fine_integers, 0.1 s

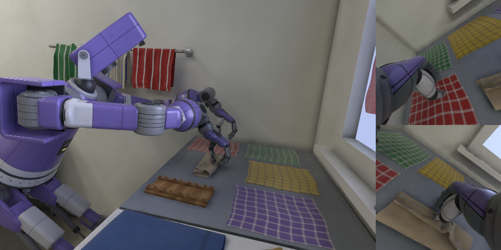R 624 151 807, -1 7 -100, 99 -15 -2, 17, tips 15 31 124, 21 62 126, 4 63 125, -12 64 121. L 655 354 863, 0 0 -100, -100 -2 0, 30, tips 15 -24 124, 21 -69 126, 4 -69 125, -13 -69 122. Base. Camera 593 -818 1157, -11 97 -21, 99 12 6
62372,15074,80746,-23433,-20046,-628,1679,1515,3100,12449,2116,6239,12567,413,6319,12520,-1242,6355,12124,65483,35413,86323,-22371,22024,-5,2971,1526,-2433,12442,2085,-6905,12568,361,-6904,12511,-1299,-6936,12152,0,0,0

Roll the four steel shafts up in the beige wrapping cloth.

62369,15101,80655,-23442,-20053,-650,2249,1437,2549,12565,2115,6283,12577,415,6347,12520,-1241,6406,12124,65482,35413,86317,-22371,22026,-4,3004,1521,-2445,12441,2088,-6905,12571,386,-6965,12518,-1297,-6992,12222,-7,1,0
